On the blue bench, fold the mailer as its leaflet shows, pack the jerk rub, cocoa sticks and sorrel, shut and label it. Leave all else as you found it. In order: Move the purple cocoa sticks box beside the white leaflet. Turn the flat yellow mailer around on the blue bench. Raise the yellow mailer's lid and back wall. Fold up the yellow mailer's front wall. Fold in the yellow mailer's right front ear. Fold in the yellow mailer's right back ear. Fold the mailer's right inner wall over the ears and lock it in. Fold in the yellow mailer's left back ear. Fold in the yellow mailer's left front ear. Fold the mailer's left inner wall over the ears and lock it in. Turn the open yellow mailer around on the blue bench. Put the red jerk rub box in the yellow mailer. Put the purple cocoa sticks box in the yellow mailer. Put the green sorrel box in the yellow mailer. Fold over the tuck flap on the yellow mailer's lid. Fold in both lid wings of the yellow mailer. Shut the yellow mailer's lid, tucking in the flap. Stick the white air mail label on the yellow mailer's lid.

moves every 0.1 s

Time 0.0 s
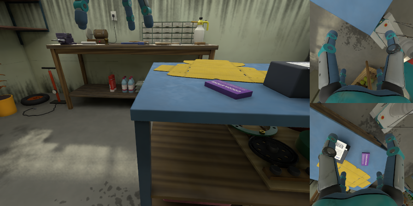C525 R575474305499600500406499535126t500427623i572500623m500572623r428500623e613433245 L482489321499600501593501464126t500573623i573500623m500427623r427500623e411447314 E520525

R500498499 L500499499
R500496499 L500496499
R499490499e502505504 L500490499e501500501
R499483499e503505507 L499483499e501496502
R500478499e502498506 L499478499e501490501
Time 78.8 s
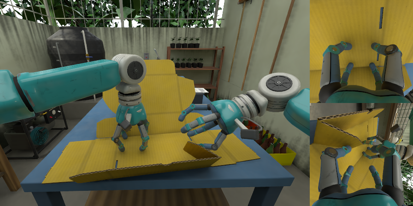C522 R525547323413550504469439573064t500461623i538500623m500538623r461500623e595536254 L486562332500600501431501427064t500539623i538500623m500461623r461500623e433513282 E500522

R535499517
R541501516500501501500t500500501
R544500516500504502500t500501500
R545498520500506503500
R535499527501506503500 Li506500500
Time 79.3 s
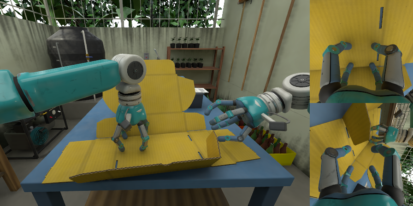C522 R547547333412547509474438574064t500461623i538500623m500538623r461500623e602531257 L486562332500600501432501427064t500539623i538500623m500461623r461500623e433513282 E500522

R517503535501507504500 Lr502500500
R499507541501507504500 Li506500501
R489509544501506503500
R483509533500505502500 Li503500501
R479507514500503501500 Li502500501
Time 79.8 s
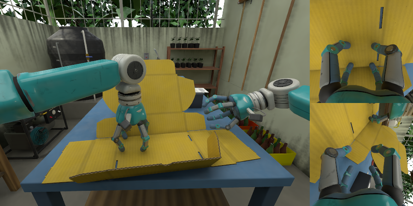C522 R547550353411541519487436575064t500461623i538500623m500538623r461500623e594523270 L486562332501600501432501427064t500539623i541500623m500461623r461500623e433513282 E500522

R477506499
R476505493500501500500 Li501500501
R481503494
R490501497 Li500500501
hold
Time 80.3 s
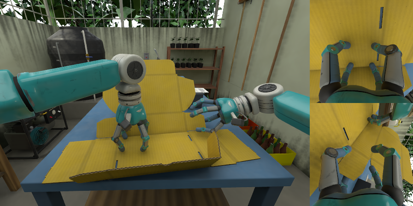C522 R537553351411541520488436576064t500461623i538500623m500538623r461500623e589526268 L486562332501600501432501427064t500539623i541500623m500461623r461500623e433513282 E500522

Li499500500
hold
R502496494499501500500 Li498500500
R503490484496502501500
R501486476493503502500
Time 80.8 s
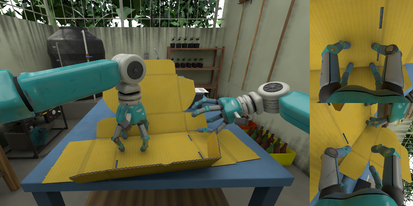C522 R538551348411541521489438577064t500461623i538500623m500538623r461500623e591529265 L486562332501600501432501427064t500539623i541500623m500461623r461500623e433513282 E500522

R495484475491504502500 Li497500500
R488485479489505502500r502500500
R481486485489505503500 Li496500500
R475489491489505503500r503500500
R471492499489505503500r504500500 Li495500500
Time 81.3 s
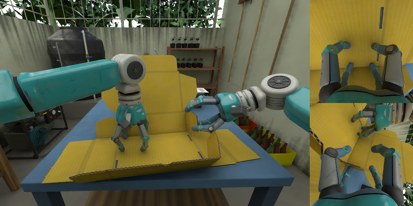C522 R529544339411541520500455589064t500461623i538500623m500538623r459500623e593534258 L486562332501600501432501427064t500539623i541500623m500461623r461500623e433513282 E500522

R476495502491504502500 Lr502500501
R488497502r505500499
Li494500500
R500500500
Rr502500500
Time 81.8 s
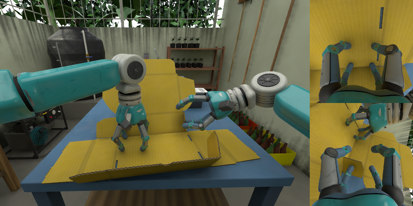C522 R524543339411541520503460592064t500461623i538500623m500538623r463500623e589534259 L486562332500600501432501427064t500539623i540500623m500461623r461500623e433513282 E500522

R503500500501499500500r501500500
R517499504506496499500 Li495500500
R532499507512493496500
R539498504515488491500r499500501
R539497498516484485500r498500500 Lr502500500
